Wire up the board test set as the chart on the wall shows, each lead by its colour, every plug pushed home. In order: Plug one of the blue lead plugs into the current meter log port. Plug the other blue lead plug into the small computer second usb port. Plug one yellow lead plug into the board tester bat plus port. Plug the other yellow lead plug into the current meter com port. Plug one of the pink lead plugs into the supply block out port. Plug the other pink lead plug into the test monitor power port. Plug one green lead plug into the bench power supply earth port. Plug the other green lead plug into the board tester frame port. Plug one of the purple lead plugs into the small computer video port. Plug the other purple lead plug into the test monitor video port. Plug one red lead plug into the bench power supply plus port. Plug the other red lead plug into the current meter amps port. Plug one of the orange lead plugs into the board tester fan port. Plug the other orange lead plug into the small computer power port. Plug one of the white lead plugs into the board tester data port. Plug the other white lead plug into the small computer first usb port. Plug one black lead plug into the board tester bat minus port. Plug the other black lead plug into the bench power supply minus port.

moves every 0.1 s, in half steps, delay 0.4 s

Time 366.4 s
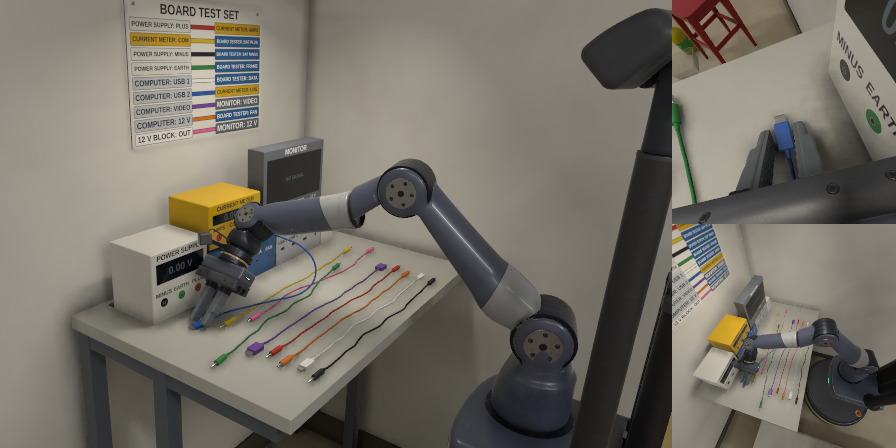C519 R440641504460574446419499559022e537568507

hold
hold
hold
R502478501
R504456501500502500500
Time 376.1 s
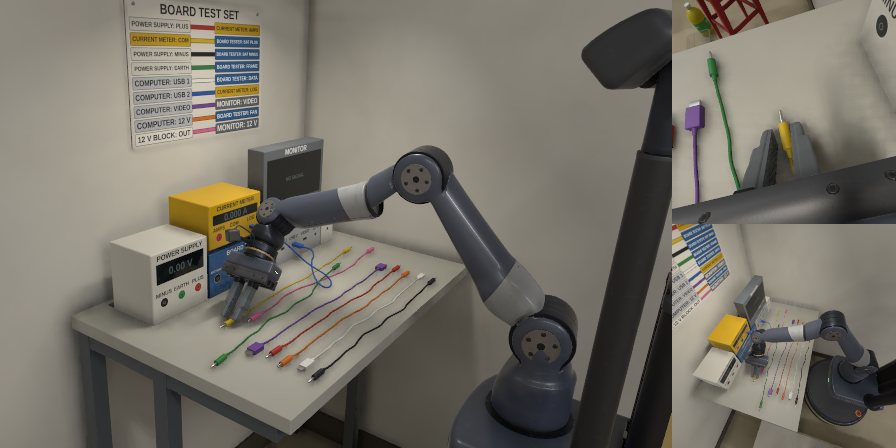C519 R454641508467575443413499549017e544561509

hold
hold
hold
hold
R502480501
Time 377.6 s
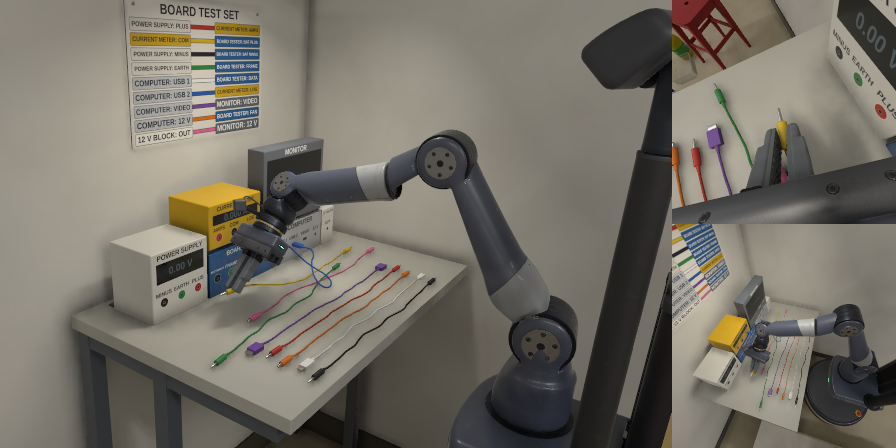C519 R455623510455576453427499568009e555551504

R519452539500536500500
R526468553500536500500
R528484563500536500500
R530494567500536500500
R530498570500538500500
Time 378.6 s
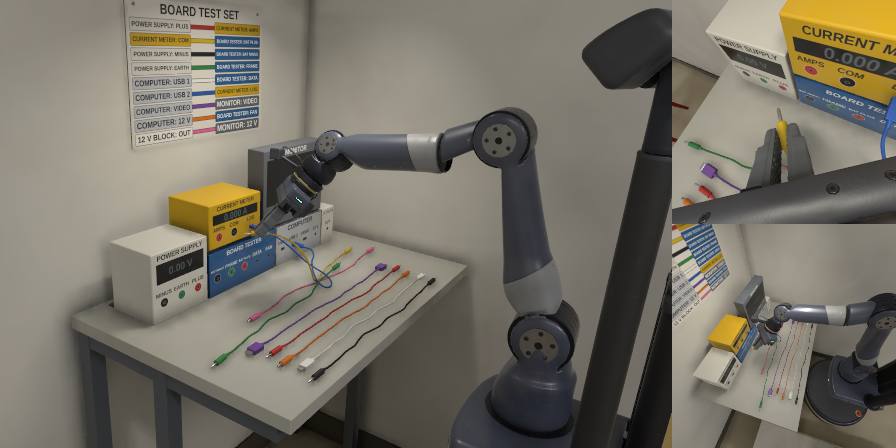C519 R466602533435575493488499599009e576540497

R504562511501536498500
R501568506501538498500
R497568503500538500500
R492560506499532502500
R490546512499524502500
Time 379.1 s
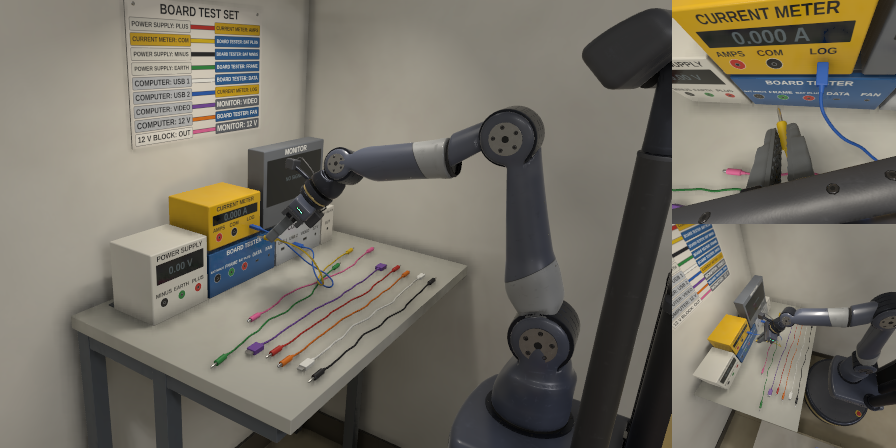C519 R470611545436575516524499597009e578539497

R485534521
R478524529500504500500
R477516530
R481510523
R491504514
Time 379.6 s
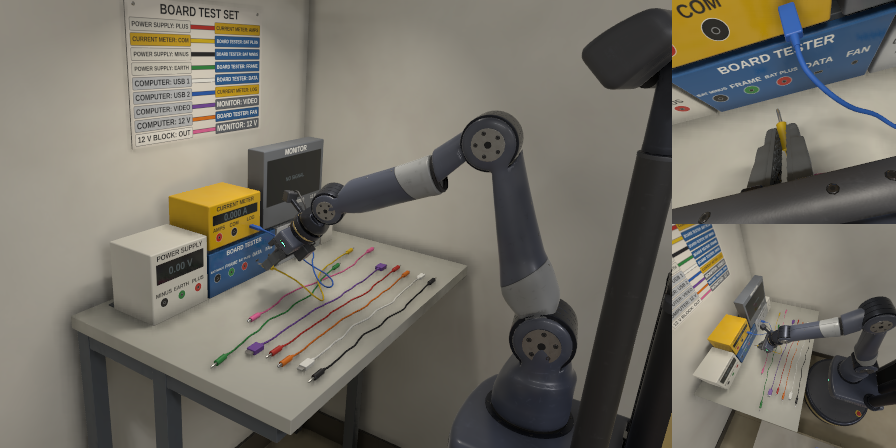C519 R468628547443575535551499586009e569542497

R498500506
hold
hold
hold
R495498503500502500500
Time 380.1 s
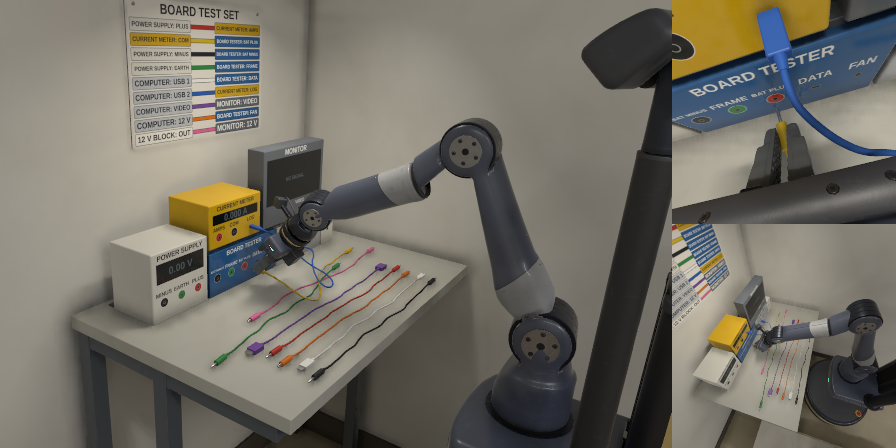C519 R463632553444575535553499585009e562546501

R486498507
R482498509
R481498510
R481498513502500501500
R481498513
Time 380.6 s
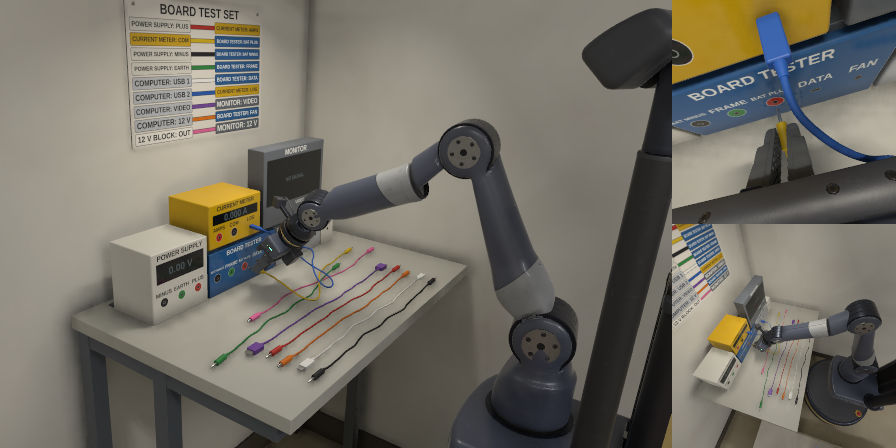C519 R461632554444575536554499584009e561547502

R481498513
R480498512502500504500
R483498512
R488498508
R495498503502500501500
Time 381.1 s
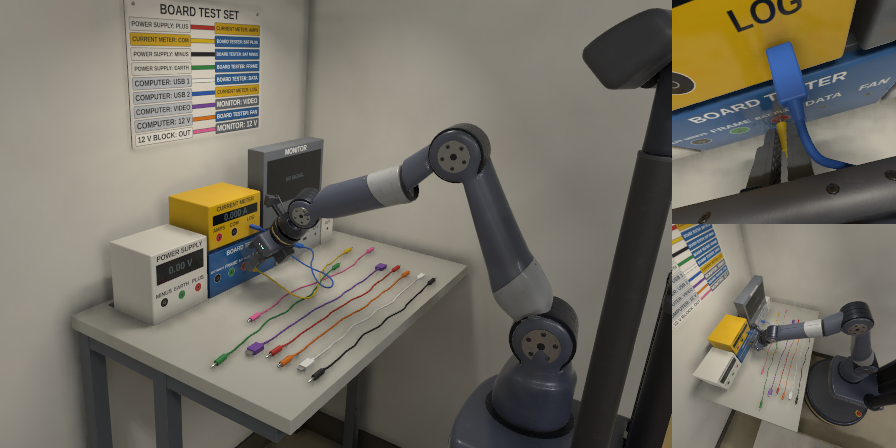C519 R458632556445575536554499584009e558549503

R504498498500500500500
hold
R504498498
R504498498
hold
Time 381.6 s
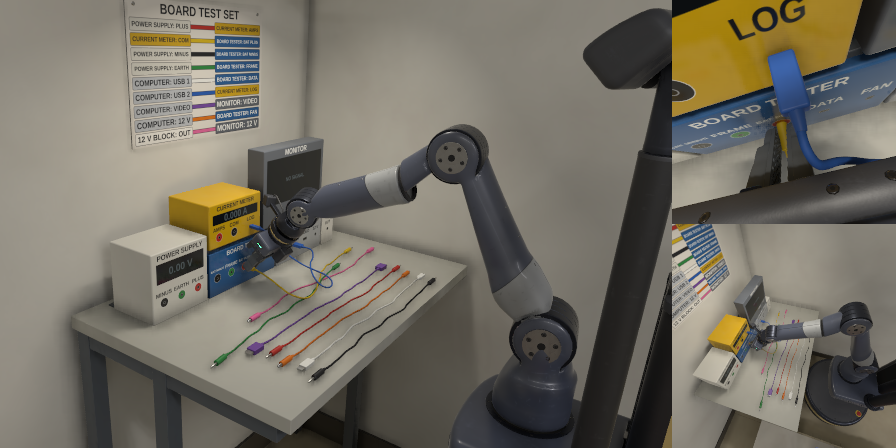C519 R457632557445575537554499584009e557550504

hold
R504498498498498499510
R504498498498498499508
R503496500500500500500
hold
R508494494
R517486483
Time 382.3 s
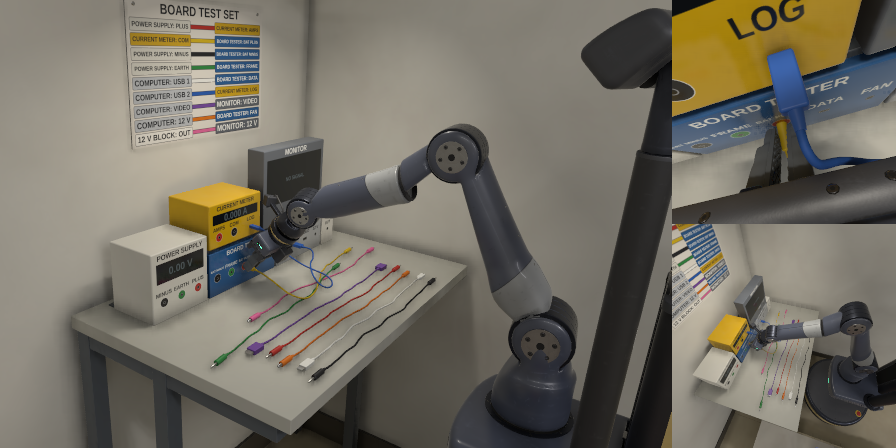C519 R457632557445575536554499584014e557549504

R533470470500502500500
R552452460500506500500
R566436459500514500500
R572428466500526500500
R572426479500534500500
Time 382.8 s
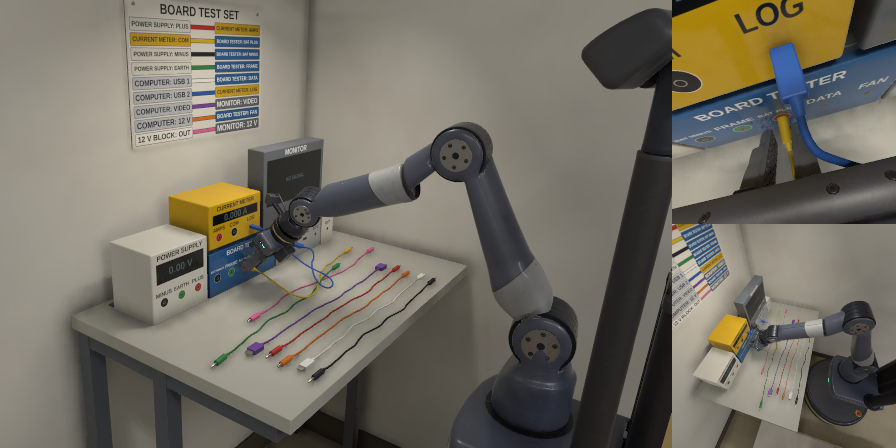C519 R459631555445575536554499584017e560548502

R573428491500536500500
R572436508500538500500
R564450530498538499500
R557464553498538499500
R551480576501538498500
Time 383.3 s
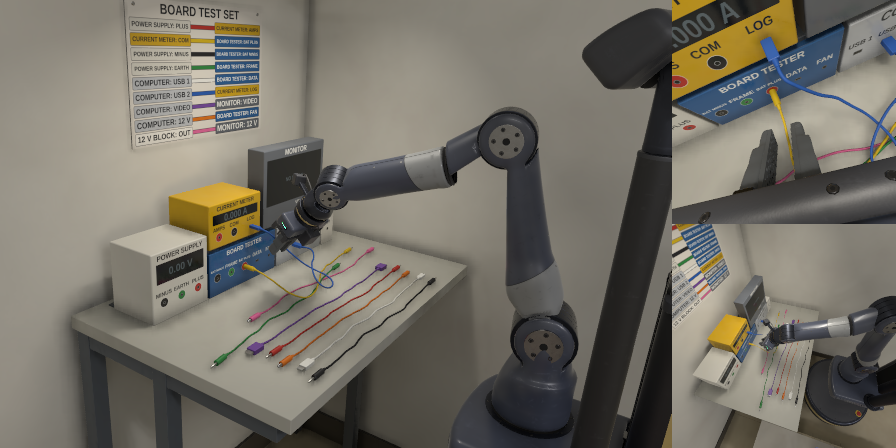C519 R475614545451575545568499574017e577539492

R545490592501538498500
R542496600500538500500
R540498601502536501500
R541498604503536500500
R542500606501536498500
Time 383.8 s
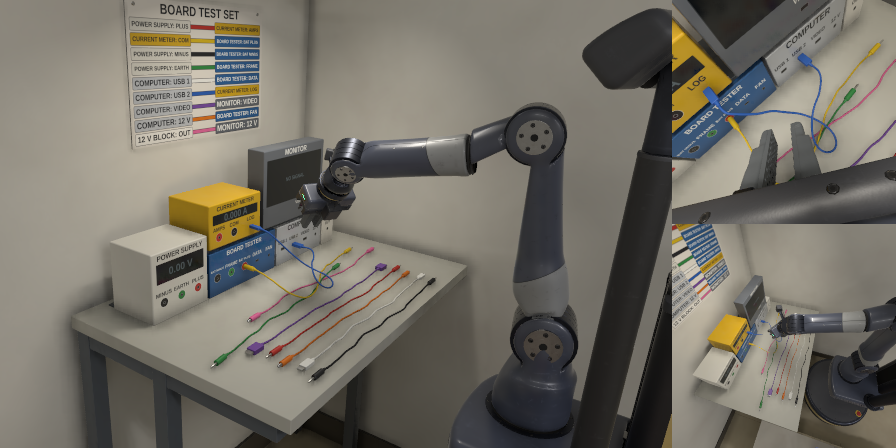C519 R492602555470575559589499546017e585537490

R542500606500536500500
R539504597502536501500
R537514590503536500500
R533532577501536498500
R530554564500536500500
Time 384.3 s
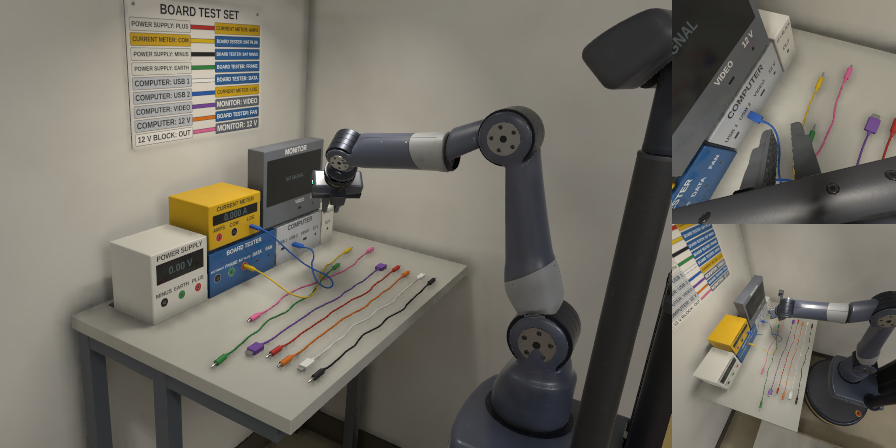C519 R504602583492575566599499513017e577540499

R526574550502536501500
R523592535503536500500
R516590521501530498500
R508576515500524500500
R504556514500516500500
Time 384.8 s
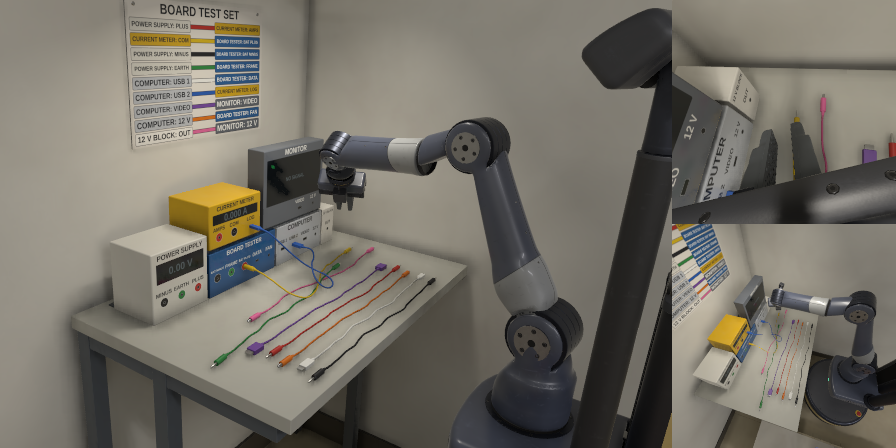C519 R514611607517575564597499475017e565550516

R497540513
R497526510
hold
hold
hold
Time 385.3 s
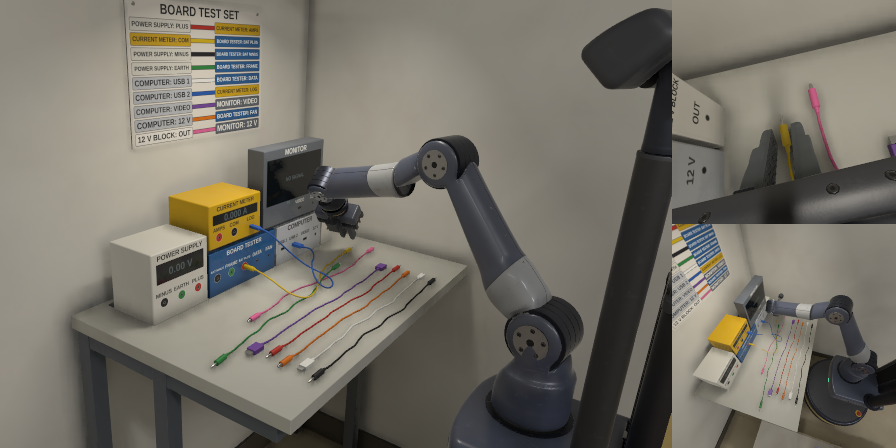C519 R517631613531574559589499455017e557558524

R501498498
hold
hold
R500498497
hold
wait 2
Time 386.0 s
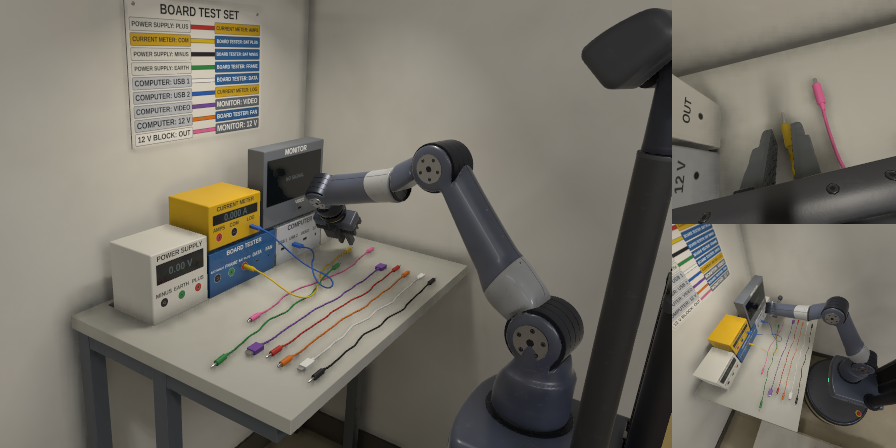C519 R516634614531574559589499454017e555560526

R505514504502502501500
R507528511500504503500
R506532508
R503528503
R501516498
hold
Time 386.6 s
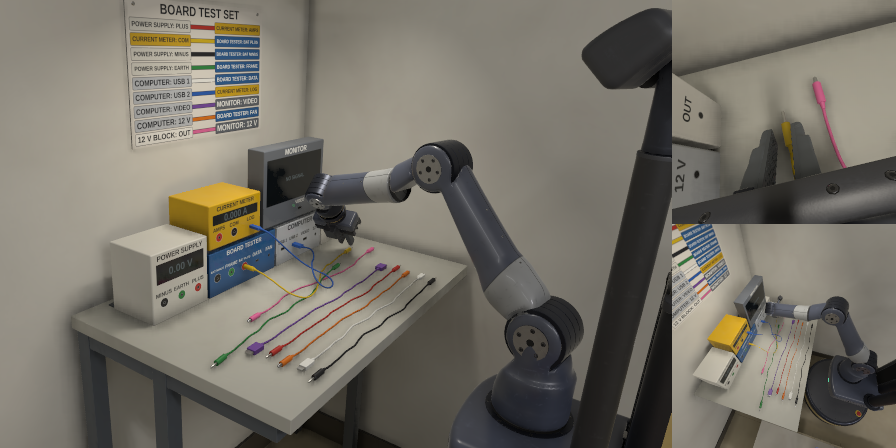C519 R516636614531574559589500454017e555562527

hold
R501500498500500500483
hold
hold
hold
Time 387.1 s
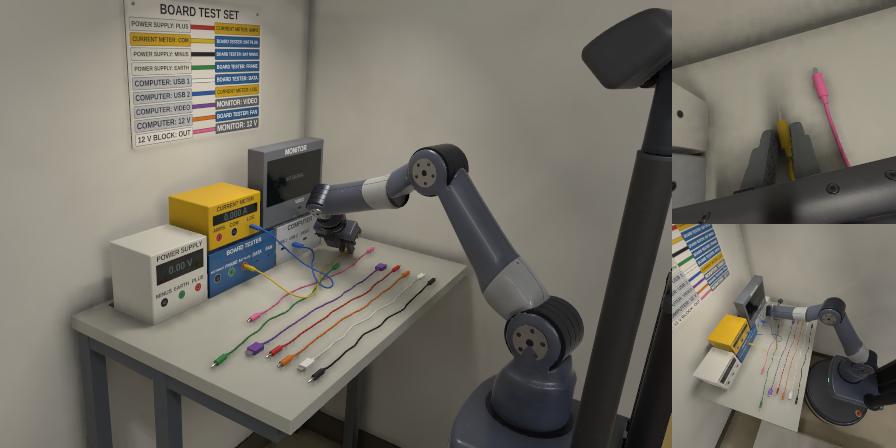C519 R516641615531574559588500453017e554563528

hold
hold
R500480500
R501460498500498500500
R498434493500486500500
R493416486500474500500
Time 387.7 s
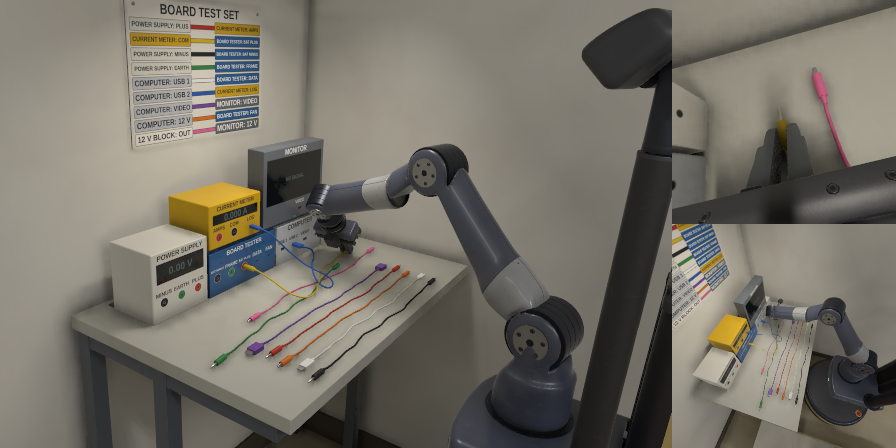C519 R517641615532574559588500453009e554563528

R490406481500466500500
R486402476500462500500
R483410470500462500500
R478420464500462500500
R470440454500464500500
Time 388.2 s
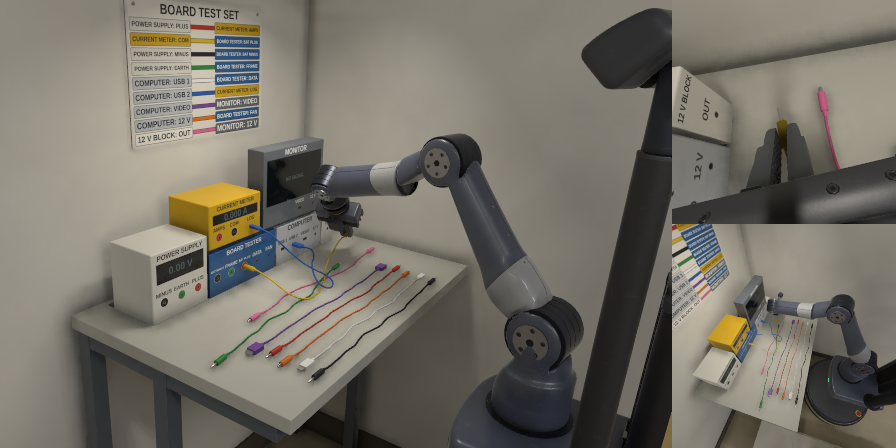C519 R515623613521574563595500469009e561554521

R465454445500464500500
R459470434500462500500
R453482425500462500500
R449492421500464500500
R445498415499462502500
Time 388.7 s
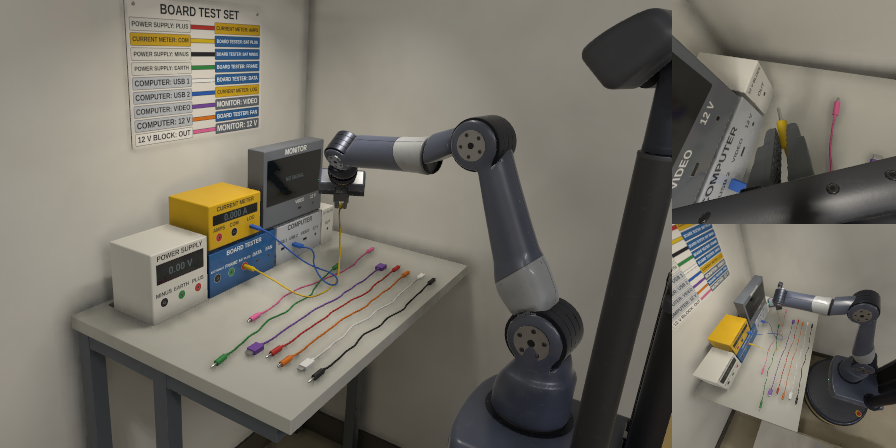C519 R507604602498574567600499504009e572544509

R444502411499462502500
R445502413500462500500
R445504415500462500500
R445504415499462502500
R445506415497462500500
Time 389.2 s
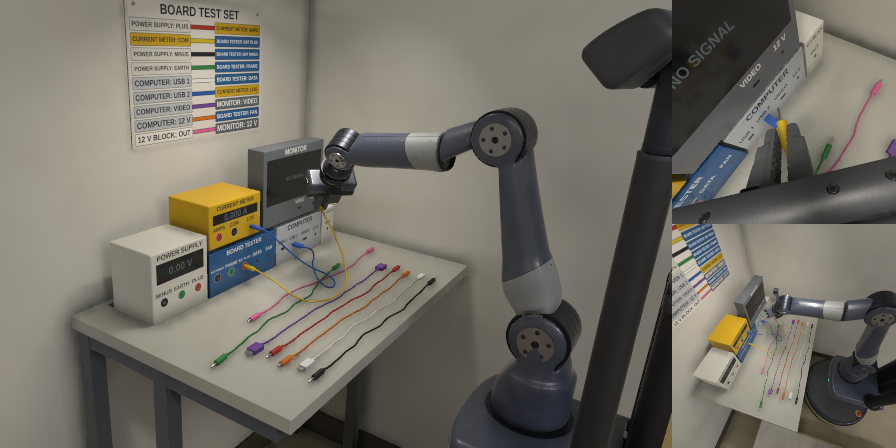C519 R493602580475574562592499538009e577540499

R445506415500462500500
R445508413500462500500
R447508417500462500500
R453508438499468502500
R456508459499476502500
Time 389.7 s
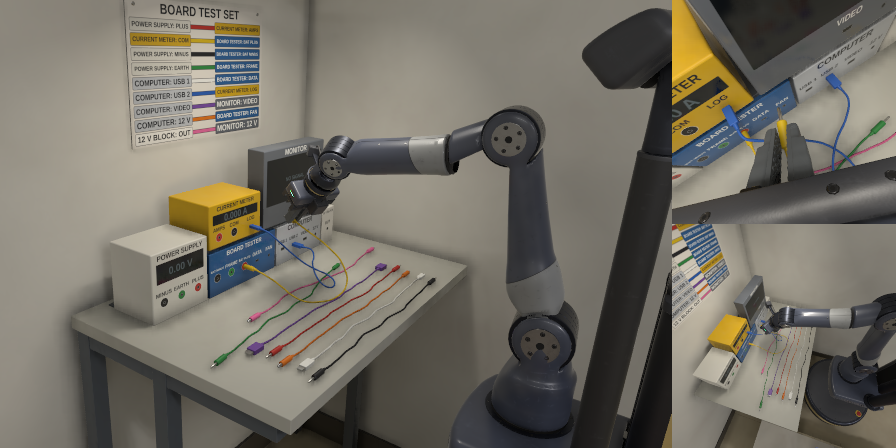C519 R477604557455574550573499568009e578539494

R460510485500486500500
R464514506
R469514516
R476510516
R485504511
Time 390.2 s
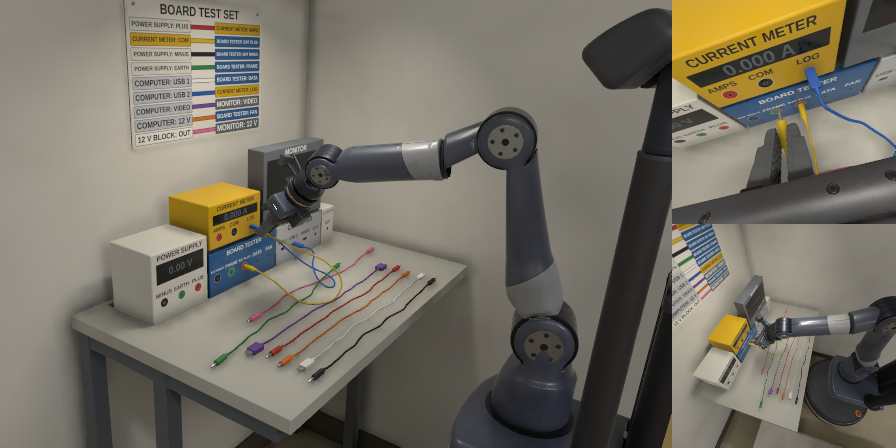C519 R464606542444574537553498584009e573540493

hold
hold
hold
hold
hold
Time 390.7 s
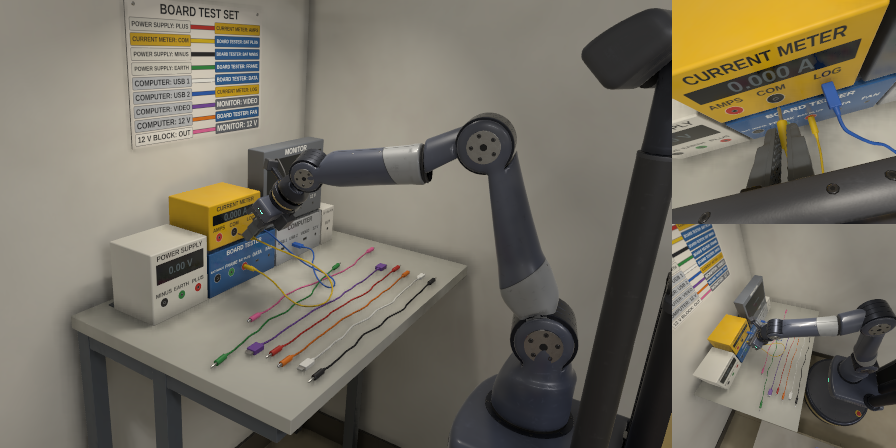C519 R458609545444574537553499585009e567543496

hold
hold
R503498503
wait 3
R495498503498498499500
R486496507497498497500
R483498512
R483498512
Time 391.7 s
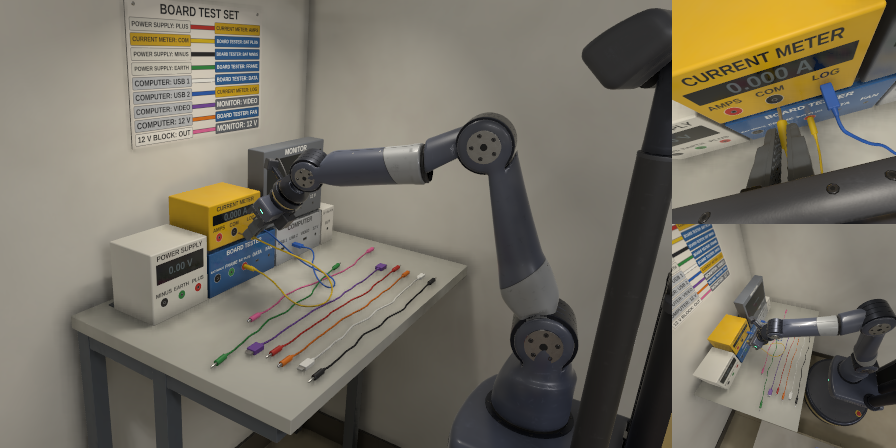C519 R458609546444574537553499585009e568543496

R483498512500500503500
R481498513
R481498513
R479500516
R480500515
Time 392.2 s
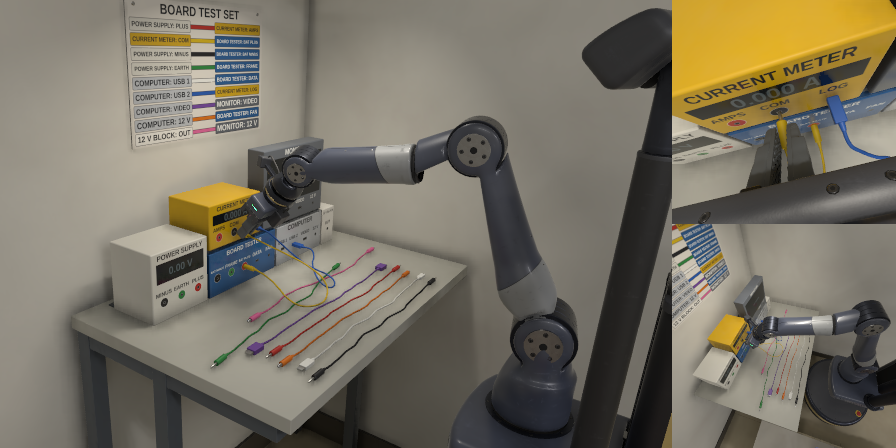C519 R454609548444575535553499585009e563545498

R487498510
R496498505
R503498500502500501500
R504498498
hold
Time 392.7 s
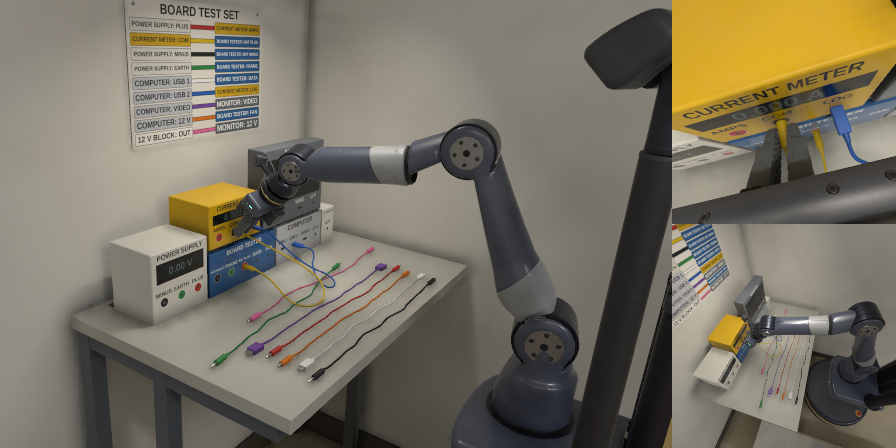C519 R453609549445576534553499585009e561546499

hold
R503498500500500500510
R503498500500500500508
hold
hold
R510494498
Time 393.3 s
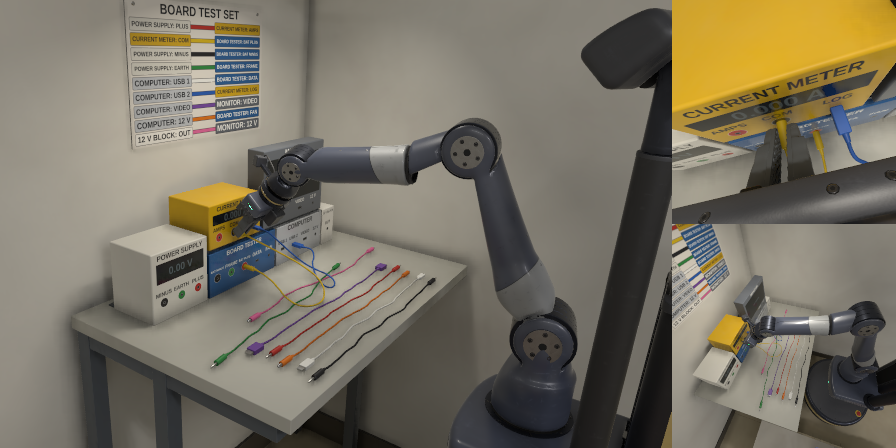C519 R453609549445576535553499585009e562546498

R522484490
R540474486499502502500
R562466492499508502500
R575470516500518500500
R575484547500530500500
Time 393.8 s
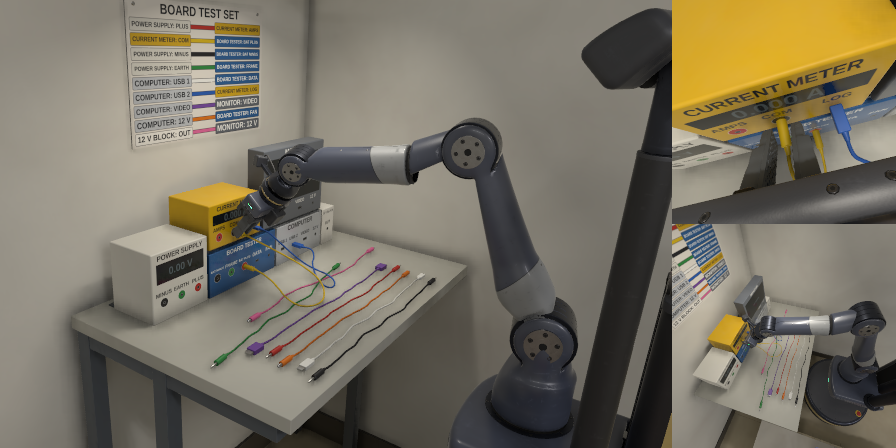C519 R453608548445576535553499585017e563545498

R570496569500536500500
R571500577500538500500
R571500575501536498500
R574498577501538498500
R569498576500538500500
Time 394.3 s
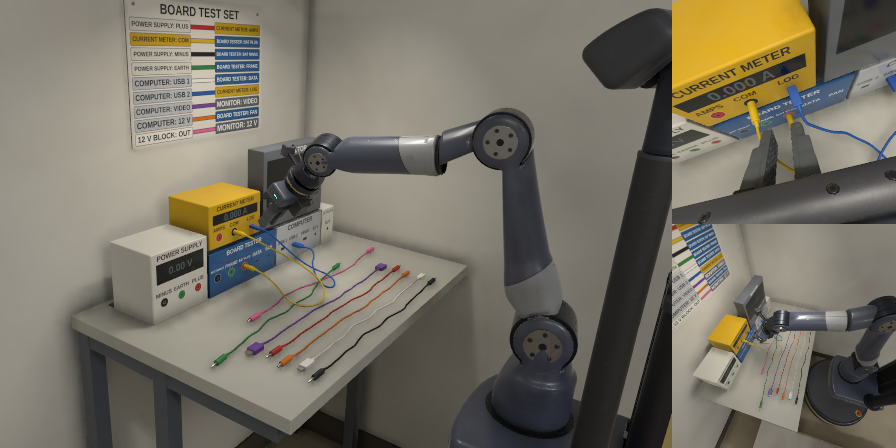C519 R471602553451575543566500575017e576540495

R569500576502538501500
R574500577503538500500
R571500575501536498500
R571498577500538500500
R571498577500538500500
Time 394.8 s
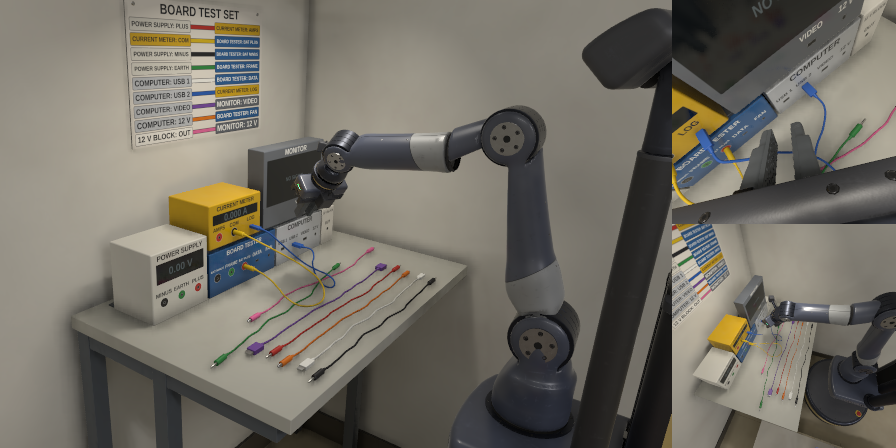C519 R488602571467575556586500551017e579539497

R569500573501538498500
R569502573501538498500
R564508567502536501500
R558518559502536501500
R550534552501538498500
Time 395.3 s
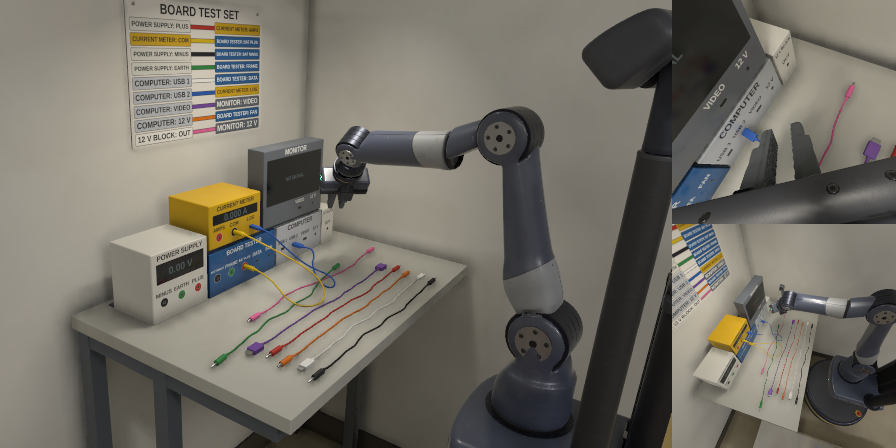C519 R507602592488575565598500518017e579540502

R543554546501538498500
R536574538501538498500
R527588527500538500500
R519586518500534500500
R513570513503526500500
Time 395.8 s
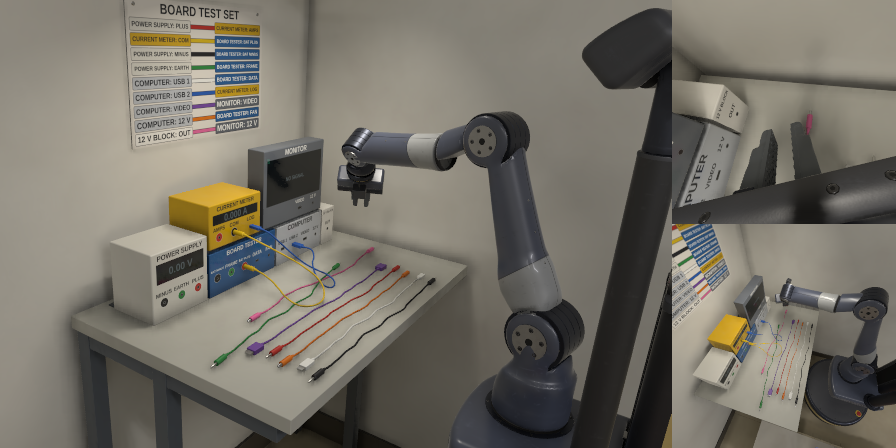C519 R525608610514575565598499480017e573546514

R509554508501516498500
R508544506500506500500
R505526504
R502512501
hold
